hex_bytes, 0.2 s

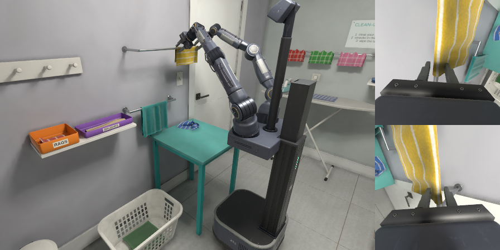R 67 105 1793, -60 58 56, -42 -82 40, 33. L -64 105 1650, -60 57 56, 42 82 -39, 36. Base. Camera 796, 0 40 92, 100 -1 0

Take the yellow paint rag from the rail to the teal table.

80B8007FB8077FB7F6BC97FE8027FC800800800B55800800800
